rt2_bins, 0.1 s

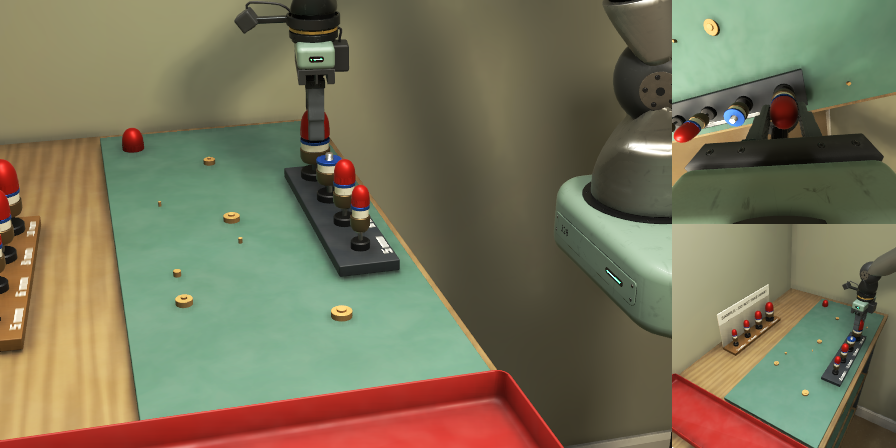R 440 -184 961, 0 0 -100, -16 -99 0, 38. Camera 738 1160 1435, -22 -89 -41, -97 24 -1

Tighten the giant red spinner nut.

0 128 128 128 128 128 128 144
